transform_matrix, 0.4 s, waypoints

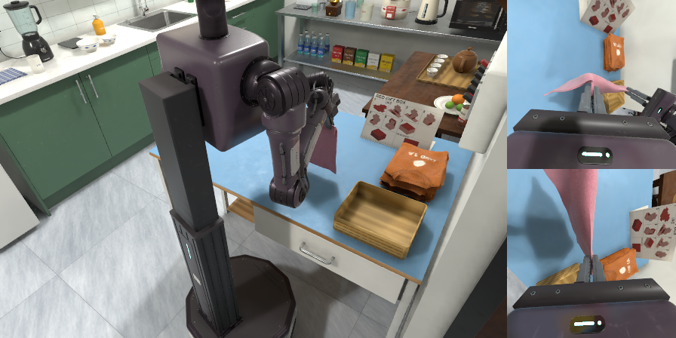R 431 -97 1067, 41 0 -91, 91 2 41, 4. L 423 128 1088, 42 -60 -67, 2 -74 67, 3. Base. Camera -433 -744 1739, 47 61 -63, 76 -65 -6
right matrix: -0.017 0.914 0.406 0.431 1.000 0.017 0.005 -0.097 -0.002 0.406 -0.914 1.067; gripper: 0.004
left matrix: 0.905 0.020 0.424 0.423 0.299 -0.739 -0.604 0.128 0.301 0.674 -0.675 1.088; gripper: 0.003
base: 0.000 0.000 0.000

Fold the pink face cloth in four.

right matrix: 0.000 0.903 0.430 0.424 1.000 -0.001 0.001 -0.109 0.001 0.430 -0.903 1.084; gripper: 0.000
left matrix: 0.906 0.001 0.422 0.424 0.299 -0.707 -0.641 0.123 0.298 0.707 -0.641 1.102; gripper: 0.000
base: 0.000 0.000 -0.001
